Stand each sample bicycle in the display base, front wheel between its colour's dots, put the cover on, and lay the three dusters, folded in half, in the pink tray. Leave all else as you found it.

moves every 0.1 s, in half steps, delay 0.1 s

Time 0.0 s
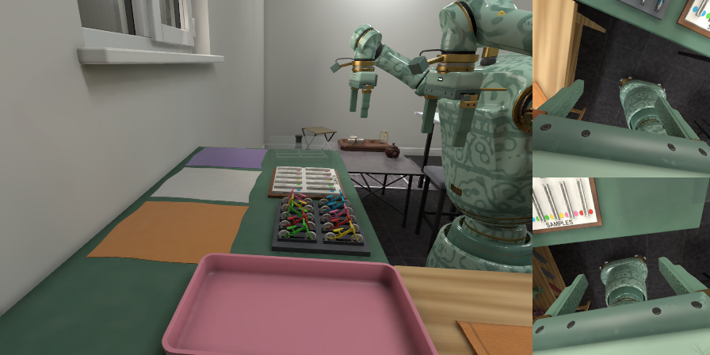C520 R575539505500600499498501600110e599487573 L590537407499600500498500600110e637502358

hold
L502498499
B503500498
R503498501 B506499496
B508498494
L499500503 B510498493
B512498491
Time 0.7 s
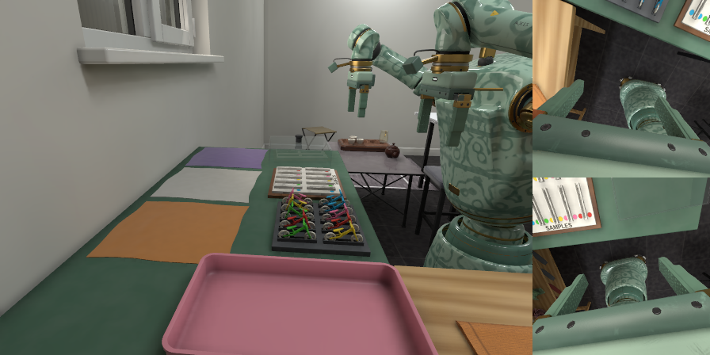C520 R573539507500600499499501600110e597487575 L586537409499600500499500600110e632502359

B514498490
B516498488
R500500500 B518497487
B520496486
B521496485
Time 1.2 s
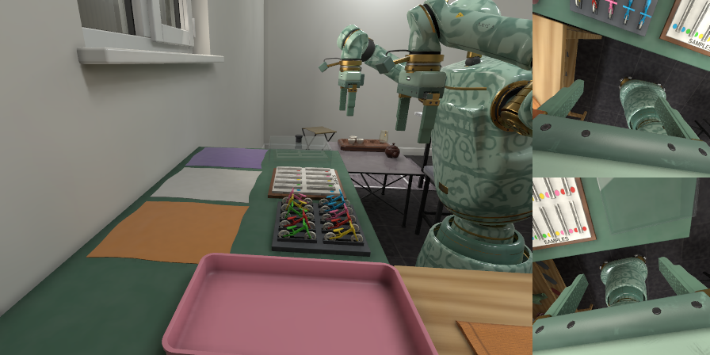C520 R565539513500600499503501600110e592487581 L574537415499600500504500600110e617502364

B522497485
B522497485
B522496484
B522496484
B522496485
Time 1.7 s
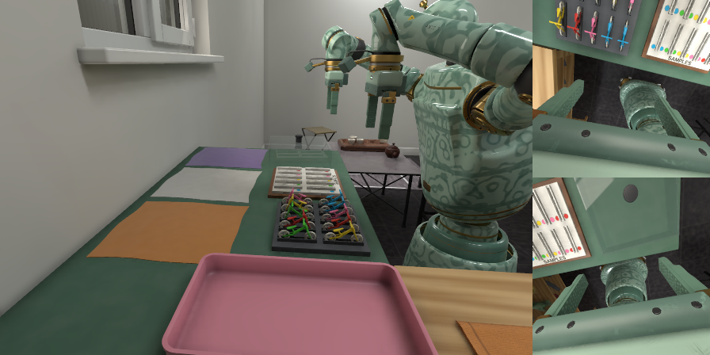C520 R555539523500600499509501600110e585487589 L558537425499600500510500600110e598502371

B521497485
B519497486
B518497487
B517497488
B516497489
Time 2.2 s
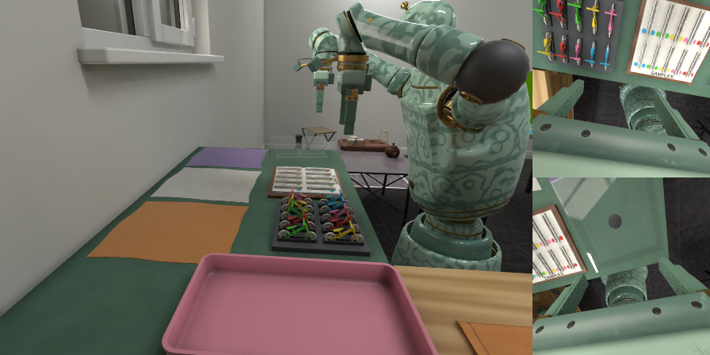C520 R546539532500600499514501599110e580487597 L544536434499600500515500599110e581502378

B513498490
B511498492
B508499494
B506499496
hold
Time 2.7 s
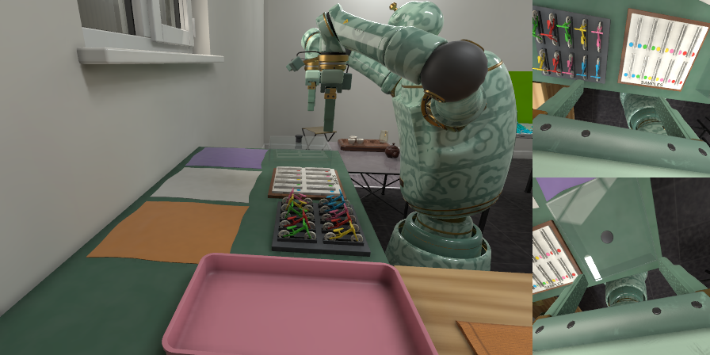C520 R541539538500600499517501598110e578487601 L536537440499600500518500598110e573502382

B501500499
hold
hold
hold
hold
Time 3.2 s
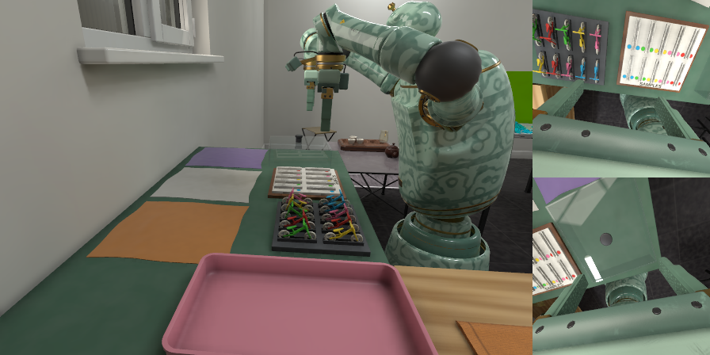C520 R541539538500600499518501598110e578487601 L536537440499600500518500598110e572502382

L502506495500500500493
L503516488500498500479
L501526479
L501536475500496500479
L502546468
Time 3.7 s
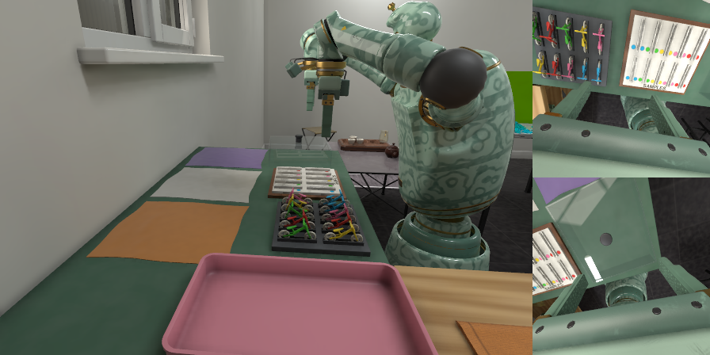C520 R541539538500600499518501598110e578487601 L536542436499600500516500599068e575507379

L504554461500494500477
L504558456500494500500
L504558458502494499479
L503560463500494500500
L502562468500494500497
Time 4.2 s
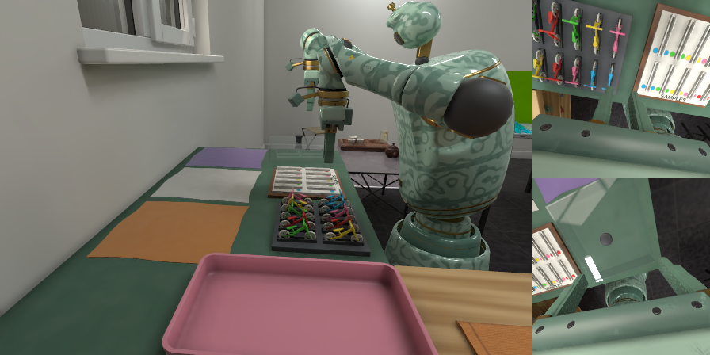C520 R541539538500600499518501598110e578487601 L537558425500600500511500599024e584517373

L503556479
L502546486
L501534493
L501522497
L500510500
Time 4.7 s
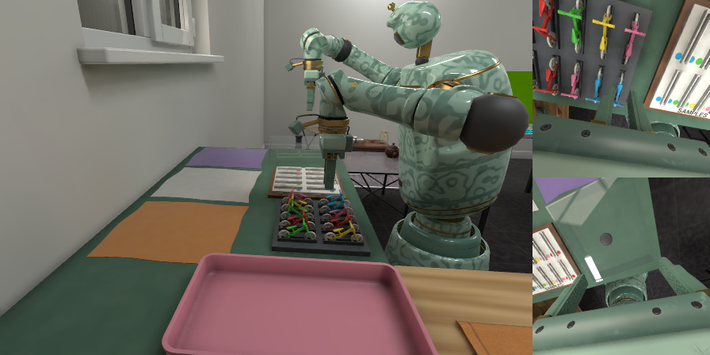C520 R541539538500600499518501598110e578487601 L537570422500600500509500600021e588521371

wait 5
L503498501
hold
hold
hold
L504506498501500502500
L504516498
L504524498
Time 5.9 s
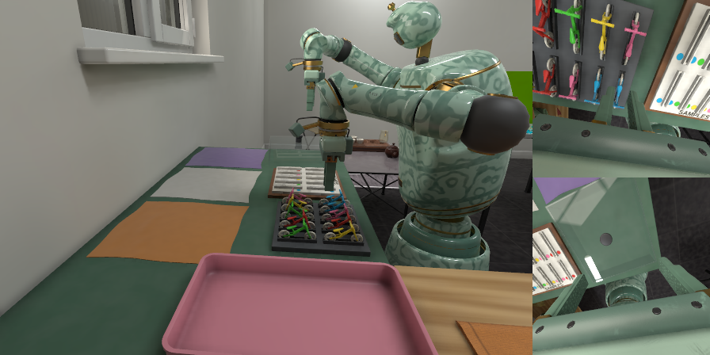C520 R541539538500600499518501598110e578487601 L537571421499600500509500600021e589522371

L503528496498500501500
L504528498
L502526499
L500524500
L500518500
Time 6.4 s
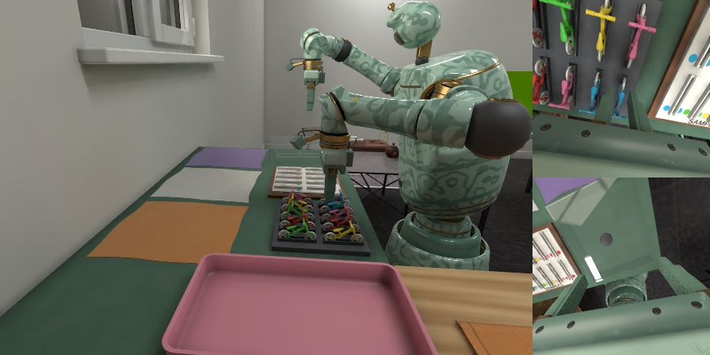C520 R541539538500600499518501598110e578487601 L538579421499600499509501600021e589523371

L502510499
hold
hold
hold
L500498500501500502497
hold
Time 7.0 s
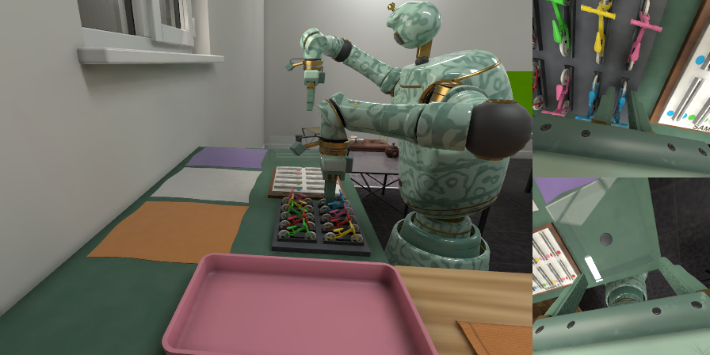C520 R541539538500600499518501598110e578487601 L538581421499600499509501600021e589523371

L501498502500500500497
L501498502500500500497
L502498499500500500497
L502500499500500500497
L500500500500500500497
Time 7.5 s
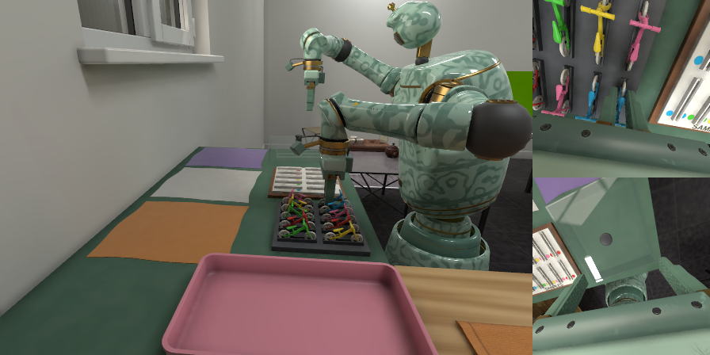C520 R541539538500600499518501598110e578487601 L538580421498600500509500600012e589523371

L500500500500500500497
hold
L503498501500500500497
hold
hold
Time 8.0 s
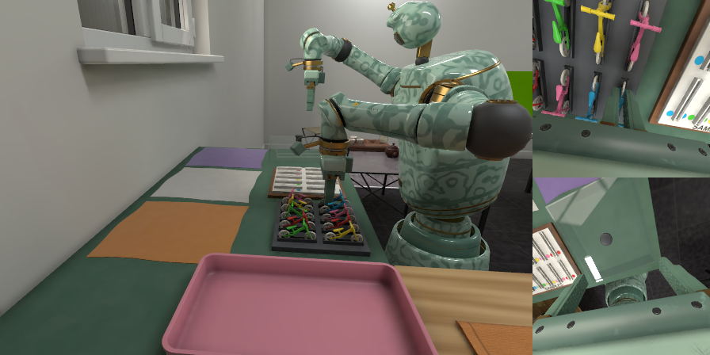C520 R541539538500600499518501598110e578487601 L538581421498600500509500600008e589523371

hold
hold
L500490500
L500480500
L502474499
L503472501
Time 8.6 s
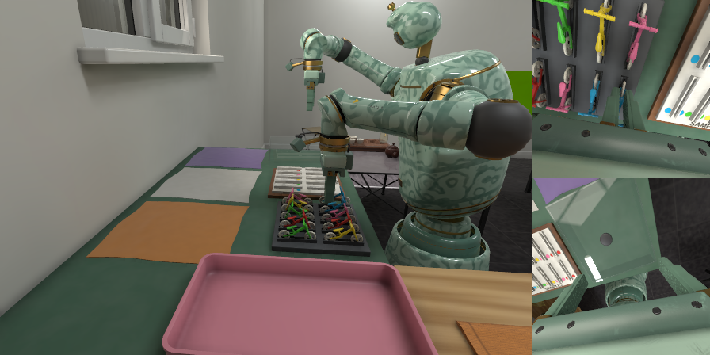C520 R541539538500600499518501598110e578487601 L538577421498600500509500600008e589523371

L501466506
L499464516
L497474535496500500500
L494488552494500501500
L492496562494500501500e436470533
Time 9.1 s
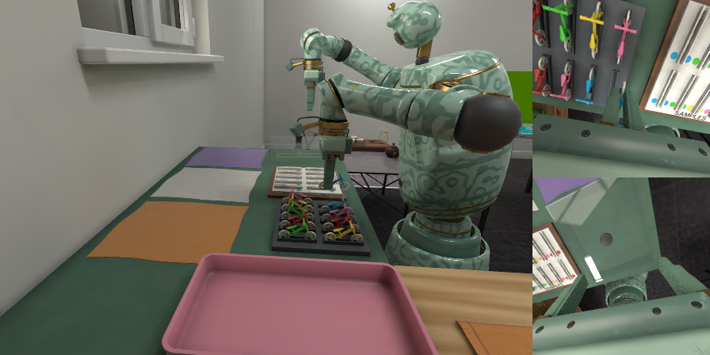C520 R541539538500600499518501598110e578487601 L537570428498600497509503600008e582520374

L493498565494500501500
L492496563495500503500
L492500559496500502500
L493510545496500502500
L498518532
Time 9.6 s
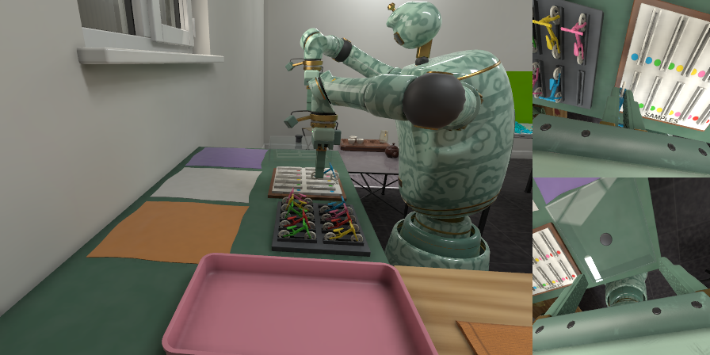C520 R541539538500600499518501598110e578487601 L534571444497600493509508599008e566513384

L500522518500500500500
L501520506
L500512500500500500500
hold
hold
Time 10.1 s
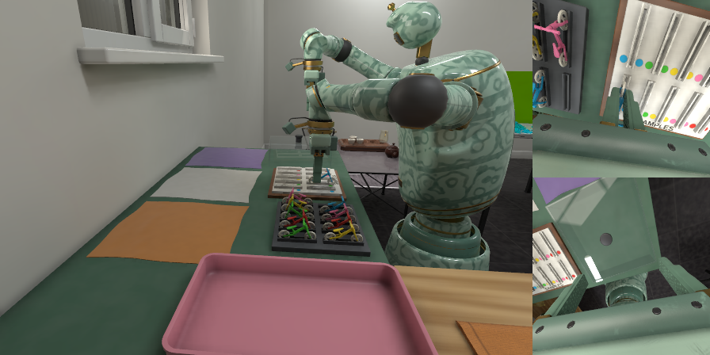C520 R541539538500600499518501598110e578487601 L534575447497600492509508599008e564514386

hold
L501502502
L500504504
L499506503
L500508500
L502508499
